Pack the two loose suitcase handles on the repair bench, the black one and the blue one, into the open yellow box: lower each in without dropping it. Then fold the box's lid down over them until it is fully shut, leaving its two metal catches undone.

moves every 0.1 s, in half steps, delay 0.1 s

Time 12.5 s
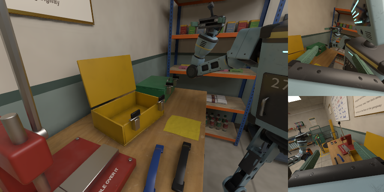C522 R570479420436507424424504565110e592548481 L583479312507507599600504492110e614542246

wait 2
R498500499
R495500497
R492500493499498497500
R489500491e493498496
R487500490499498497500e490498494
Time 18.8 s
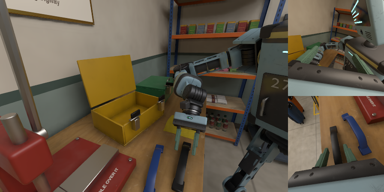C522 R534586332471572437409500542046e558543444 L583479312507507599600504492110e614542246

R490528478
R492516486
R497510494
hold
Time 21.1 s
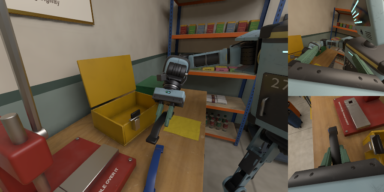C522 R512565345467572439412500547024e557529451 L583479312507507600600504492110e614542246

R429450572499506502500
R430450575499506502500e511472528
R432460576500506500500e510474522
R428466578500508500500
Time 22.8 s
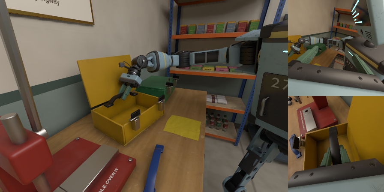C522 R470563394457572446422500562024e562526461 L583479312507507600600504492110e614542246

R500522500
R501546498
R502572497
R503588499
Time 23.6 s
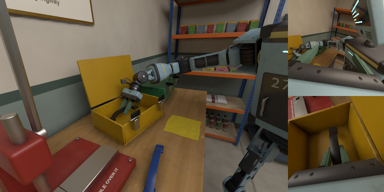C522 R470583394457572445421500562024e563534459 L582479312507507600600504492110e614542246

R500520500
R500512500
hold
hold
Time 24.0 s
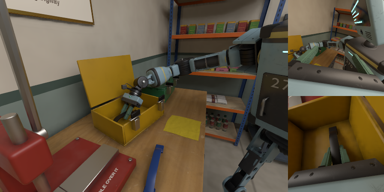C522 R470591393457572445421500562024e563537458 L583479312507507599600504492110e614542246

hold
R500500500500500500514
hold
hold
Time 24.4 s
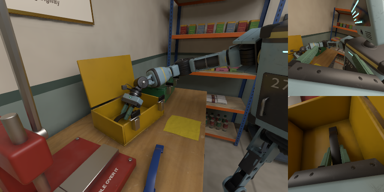C522 R471591393457572445421500562033e563537458 L583479312507507600600504492110e614542246

hold
R500488500
R500468500
R501444498
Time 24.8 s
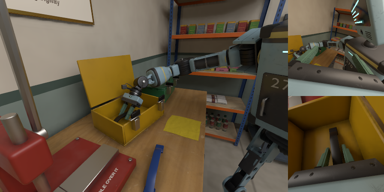C522 R471589393457572445421500562038e563537458 L582479312507507600600504492110e614542246

R502422497
R508408491500498500508
R519408476500496500500
R536424459501492498500
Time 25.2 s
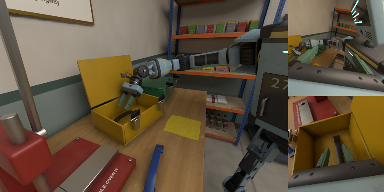C522 R472573392457572445421500561046e563530461 L583479312507507600600504492110e614542246

R551444442501490498500
R561462429501488498500
R565474425501488498500
R568480424501488498500
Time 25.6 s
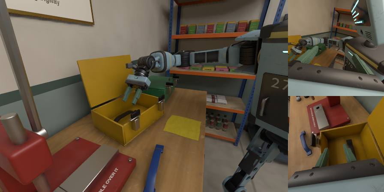C522 R481562382461573443417499556046e563525463 L583479312507507600600504492110e614542246

R568482424501488498500e492490490
R567486421501486498500e487490483
R567498419501484498500
R561514417501482498500
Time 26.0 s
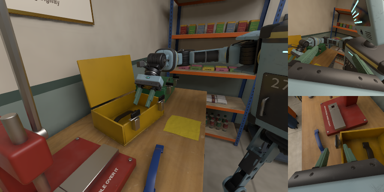C522 R498558364467574441412499548046e561524461 L583479312507507599600504492110e614542246

R555530419501480498500
R546540427503480499500
R536540440503482499500
R524534456501486498500
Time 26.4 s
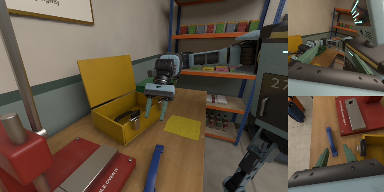C522 R509565347477575438406499535046e557527452 L583479312507507599600504492110e614542246

R517526471501490498500
R510514483500494500500
R505506491
hold
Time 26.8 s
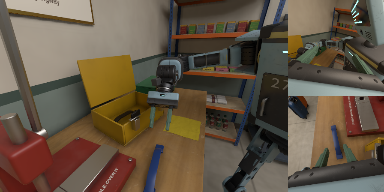C522 R513569341481575437404500528046e555530447 L583479312507507600600504492110e614542246

hold
R495516488
R491536472
R489554456501498498500
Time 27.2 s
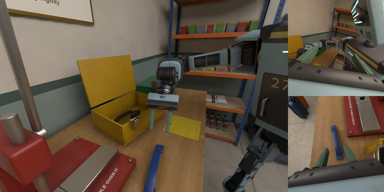C522 R512572340481575437404500528046e555531446 L583479312507507599600504492110e614542246

R487562448e489522444
R486566445
R487562448
R490556454
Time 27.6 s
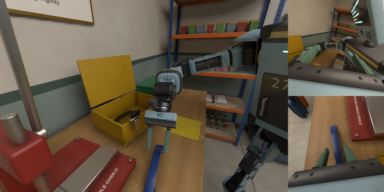C522 R509585328483576437404501527046e553536435 L583479312507507599600504492110e614542246

R491542464
R494528475
R498518485
R500510493
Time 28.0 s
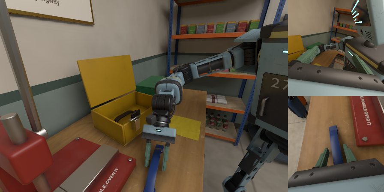C522 R508593321483576437404500527046e553541425 L583479312507507600600504492110e614542246

R498504499
hold
R500498500500498500460
R500498500500498500460
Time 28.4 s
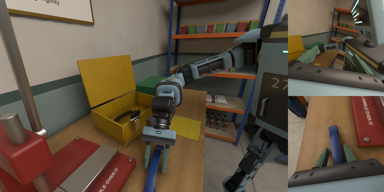C522 R507594321482576437404500527046e553542424 L583479312507507600600504492110e614542246

R500500500500500500460
hold
hold
hold
R500480500
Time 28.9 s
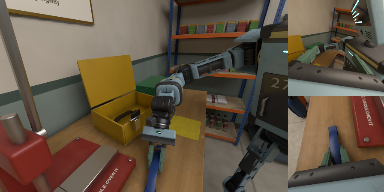C522 R507593321483576437404500527024e553541424 L583479312507507600600504492110e614542246

R498454503
R493426512499502502500
R490414524500504500500
R484412539500506500500
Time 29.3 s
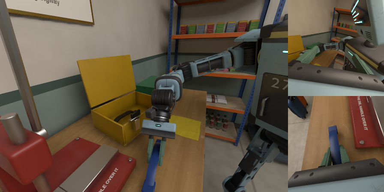C522 R507585322482575437404500527024e552538426 L582479312507507600600504492110e614542246

R477416554500508500500
R474422564500512500500
R473428570500512500500
R472430574498512499500
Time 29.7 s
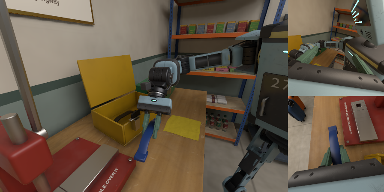C522 R503567333478575438406500534024e551529436 L582479312507507600600504492110e614542246

R470434578500512500500
R467448583500514500500e514468550
R464466588500516500500
R464492592500516500500
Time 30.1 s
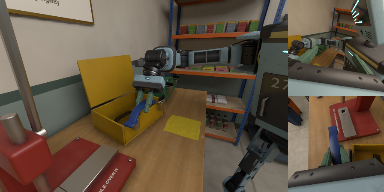C522 R497555347472575440409500541024e554522447 L583479312507507600600504492110e614542246

R462514596501516498500
R463530594500516500500
R464536592500516500500
R469536579502514501500
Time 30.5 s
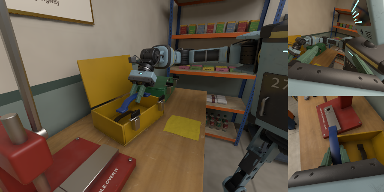C522 R488555369465575444415500553024e559522457 L582479312507507600600504492110e614542246

R474528564502512501500
R482520545500510500500
R489514531500506500500
R495506516
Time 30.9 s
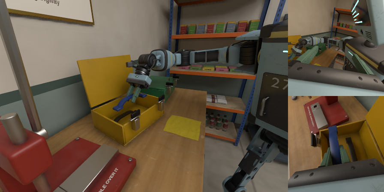C522 R482561382461576448420500560024e563524463 L583479312507507600600504492110e614542246

hold
R501500498
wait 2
R500500500
R500512500
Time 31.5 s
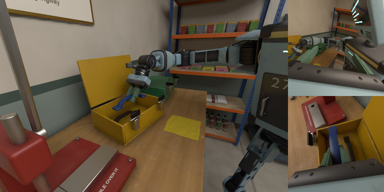C522 R481562385460576448421500561024e563524464 L583479312507507600600504492110e614542246

R500534500
R500562500
R499586502e502524497
R501592503
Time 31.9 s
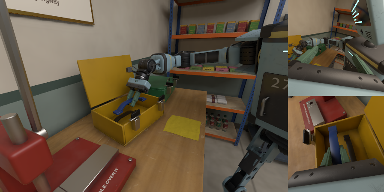C522 R481569385460576448421500561024e564527463 L583479312507507600600504492110e614542246

R501582503
R500564500
R500550500
R502532501502500501500
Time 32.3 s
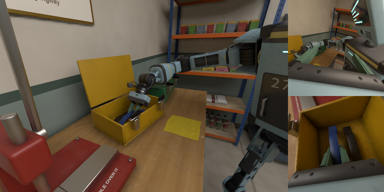C522 R481587385460575448421501561024e564533462 L583479312507507600600504492110e614542246

R502516501
R500508500
R500504500
hold
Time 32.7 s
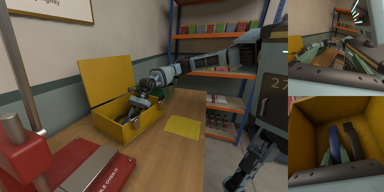C522 R482592385460576448421500561024e564535461 L583479312507507600600504492110e614542246

hold
R500500500500500500514
hold
hold
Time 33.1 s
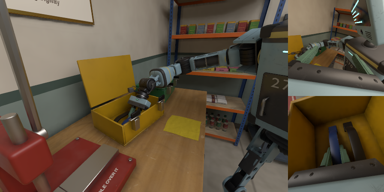C522 R482592385460576448421500561031e564535461 L583479312507507600600504492110e614542246

hold
R500496500
R500478500
R500454500
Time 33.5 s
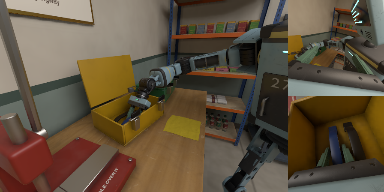C522 R482592385460576448421500561038e564535461 L583479312507507600600504492110e614542246

R500428500
R497410501498502499500
R494398503498508499500
R489396510500514500500
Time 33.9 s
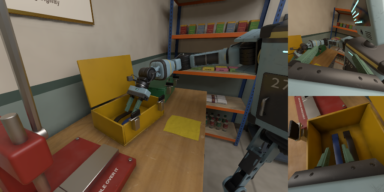C522 R481575385459575448422500562038e564530463 L583479312507507600600504492110e614542246

R482406519501524503500
R475422522500532504500
R473434526498536503500e496470502
R473440526499536502500
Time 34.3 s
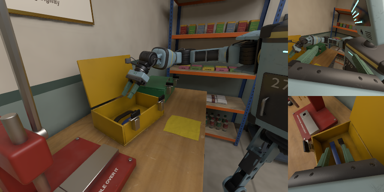C522 R478558389450574456433498574038e564523465 L583479312507507600600504492110e614542246

R474442529501536503500
R474442529500536504500
R475442527500536504500
R475444527501536503500
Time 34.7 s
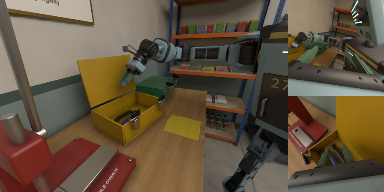C522 R471543396436572473459497591038e562517464 L583479312507507599600504492110e613542246

R475444527501536503500
R475444530501536503500
R475442530500536504500
R476442528500536504500
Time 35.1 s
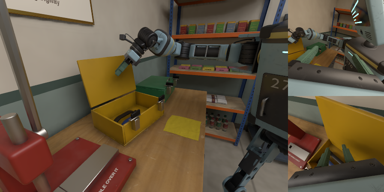C522 R466530402429570491485497599038e559513459 L583479312507507600600504492110e613542246

R476444528501536503500
R476444528501538503540
R478446529501536503540
R478448529501536503540
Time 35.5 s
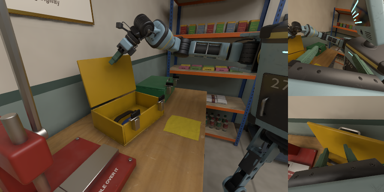C522 R460518408428568511513497599055e556507452 L583479312507507600600504492110e613542246

R478456529500536504538
R479466527500536504500
R480478530501536503500
R481488528501536503500
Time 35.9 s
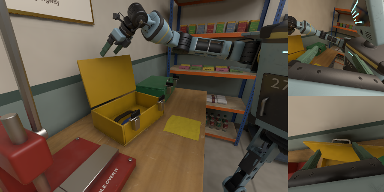C522 R456509415431566530539499592100e552502442 L583479312507507600600504492110e613542246

R484496523501532503500
R489500519501526503500
R491500515501518503500
R494498510501512503500
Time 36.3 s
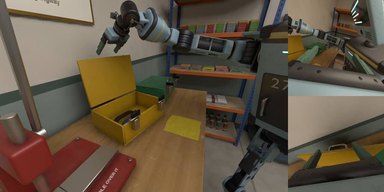C522 R453507420438565544558500581100e550499432 L582479312507507600600504492110e613542246

hold
hold
hold
R489512510500502500500
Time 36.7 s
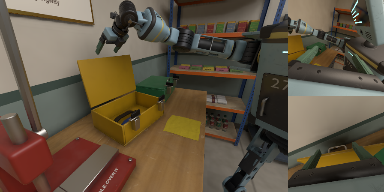C522 R452507420439564547561500579100e550498430 L583479312507507600600504492110e613542246

R480524518500504500500
R471538529500506500500
R469544533500506500500
R485540517495504492500
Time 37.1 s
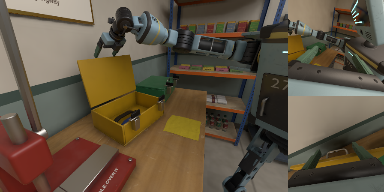C522 R447513425441565548564500577100e549499427 L583479312507507600600504492110e613542246

R505526496489502487500
R515512486488500488500
R516510484490500489497
R512508491493500491500
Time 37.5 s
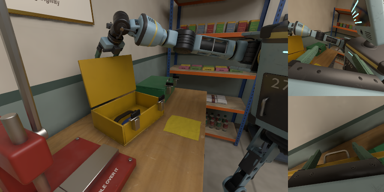C522 R447517425446571545564500577100e548499421 L583479311507507600600504492110e613542246

R506502494496500495497
R504500498
hold
hold
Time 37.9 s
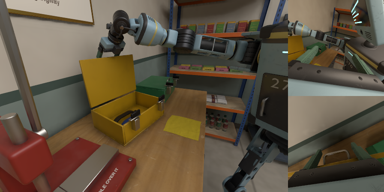C522 R449518423449575543564500576094e548499421 L583479312507507600600504492110e613542246

R499500502500500500497
hold
R500500500500500500497
hold
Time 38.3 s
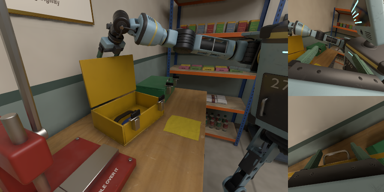C522 R449518424449575543564500576088e548499421 L583479312507507600600504492110e613542246

R500500500500500500497
hold
R500500500500500500497
hold
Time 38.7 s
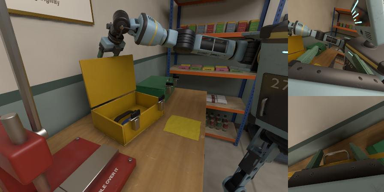C522 R449518423449575543564500577082e549499421 L582479312507507600600504492110e613542246

R502500501500500500497
hold
R501500503500500500497
hold
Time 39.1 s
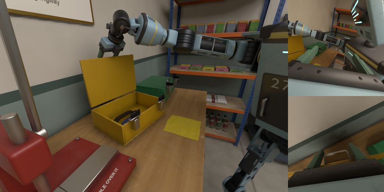C522 R449518423449575543564500577078e548499421 L582479311507507600600504492110e613542246

R501500503500500500497
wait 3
R512498491
R527494479
R542494464
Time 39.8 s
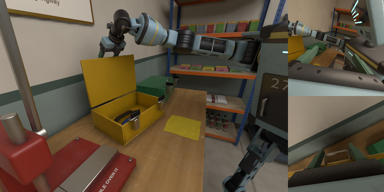C522 R451518422449575543564500577078e549499423 L582479312507507600600504492110e613542246

R555496454502500501500
R567502442
R573512436503500499500
R575522433503500499500e505510519
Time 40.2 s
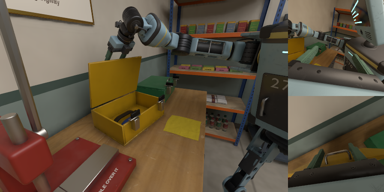C522 R461518414448574543564501577078e550503433 L583479312507507599600504492110e613542246

R572532433503500499500e504500514
R567542435503500499500e501502505
R564552435502500501500e500502500
R559562440502500501500e499496497
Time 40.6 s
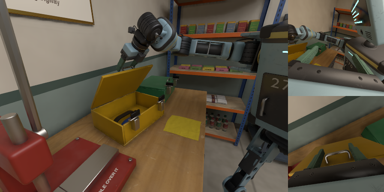C522 R479527400447572545565500576078e550505437 L583479312507507599600504492110e614543246

R553570446502500501500e498502492
R549578452e495508485
R540580461e495514485
R530576469
